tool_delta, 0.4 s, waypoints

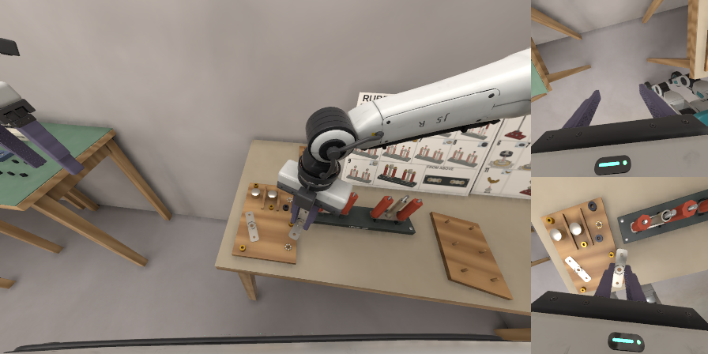R 90 407 215, 0 100 1, 85 1 -52, 24. L -459 268 278, 0 100 0, 98 0 -20, 92. Base. Head -1 48. Camera 497, 0 75 67, 100 0 0

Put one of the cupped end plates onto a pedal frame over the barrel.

R558589456499499551476 L500500500500500500500 B500500500
